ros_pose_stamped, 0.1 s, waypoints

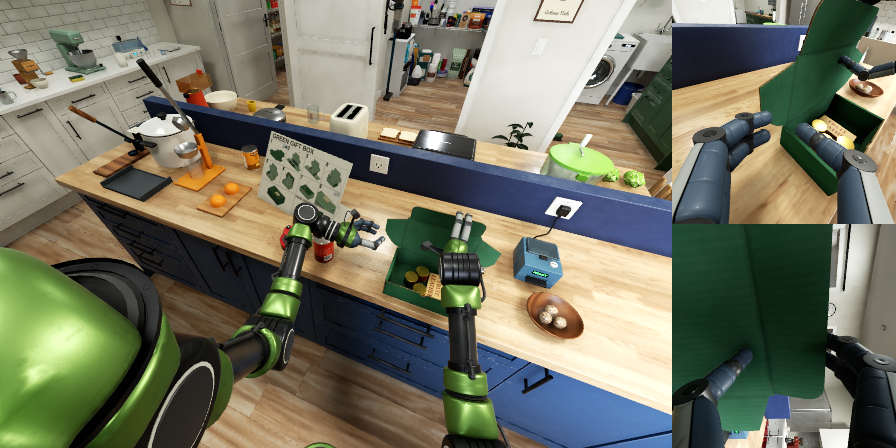R 749 -50 1152, 100 3 -6, 6 0 100, 73, tips 0 -44 146, 12 46 147, -12 46 147. L 694 166 1084, 68 -63 -37, -67 -74 2, 27, tips 0 22 145, 12 -21 146, -12 -22 146. Base. Head 25 45. Camera 107 36 1718, 64 30 -71, 42 -91 0
right_pose: {position: {x: 0.7493, y: -0.0503, z: 1.1516}, orientation: {x: 0.507, y: 0.521, z: 0.493, w: 0.479}}
right_gripper: {position: 0.0734}
right_thumb: {thumb_x: 0.0000, thumb_y: -0.0441, thumb_z: 0.1456}
right_index: {index_x: 0.0115, index_y: 0.0464, index_z: 0.1468}
right_middle: {middle_x: -0.0115, middle_y: 0.0465, middle_z: 0.1466}
left_pose: {position: {x: 0.6942, y: 0.1658, z: 1.0838}, orientation: {x: 0.774, y: -0.293, z: 0.521, w: 0.209}}
left_gripper: {position: 0.0266}
left_thumb: {thumb_x: 0.0000, thumb_y: 0.0221, thumb_z: 0.1446}
left_index: {index_x: 0.0115, index_y: -0.0212, index_z: 0.1459}
left_middle: {middle_x: -0.0115, middle_y: -0.0220, middle_z: 0.1464}
base: {forward: 0.0000, left: 0.0000, turn_left: 0.000}
head: {pan: 0.436, tilt: 0.784}

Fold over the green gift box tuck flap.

right_pose: {position: {x: 0.7274, y: -0.0505, z: 1.1321}, orientation: {x: 0.483, y: 0.498, z: 0.517, w: 0.501}}
right_gripper: {position: 0.0718}
right_thumb: {thumb_x: 0.0000, thumb_y: -0.0456, thumb_z: 0.1458}
right_index: {index_x: 0.0115, index_y: 0.0439, index_z: 0.1468}
right_middle: {middle_x: -0.0115, middle_y: 0.0437, middle_z: 0.1464}
left_pose: {position: {x: 0.6950, y: 0.1658, z: 1.0833}, orientation: {x: 0.775, y: -0.293, z: 0.520, w: 0.208}}
left_gripper: {position: 0.0290}
left_thumb: {thumb_x: 0.0000, thumb_y: 0.0239, thumb_z: 0.1449}
left_index: {index_x: 0.0115, index_y: -0.0228, index_z: 0.1461}
left_middle: {middle_x: -0.0115, middle_y: -0.0228, middle_z: 0.1467}
base: {forward: -0.0003, left: -0.0004, turn_left: -0.001}
head: {pan: 0.434, tilt: 0.785}
